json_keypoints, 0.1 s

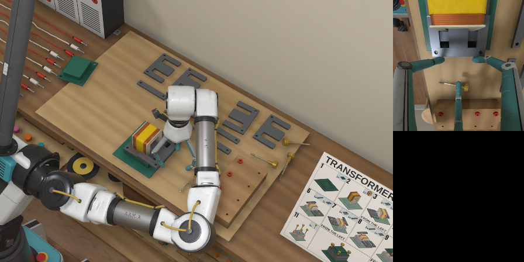R 477 -342 855, 0 0 -100, 87 -49 0, 76, tips 0 -44 199, 38 22 199, -38 22 199. Base. Camera -334 -905 2343, 51 31 -80, 59 -80 6
{"arm": {"points": [476.8, -342.0, 974.5, 435.0, -318.2, 854.7, 518.0, -365.4, 854.4], "thumb": [0.0, -44.2, 199.2], "index": [38.2, 22.4, 199.4], "middle": [-38.1, 22.1, 199.3]}, "base": [0.0, 0.0, 0.000]}

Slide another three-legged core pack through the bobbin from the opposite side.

{"arm": {"points": [476.7, -325.8, 974.1, 434.8, -301.6, 854.4, 517.7, -349.0, 853.8], "thumb": [0.0, -45.0, 199.8], "index": [38.9, 22.3, 199.7], "middle": [-37.8, 21.5, 199.4]}, "base": [-0.1, -0.1, 0.000]}
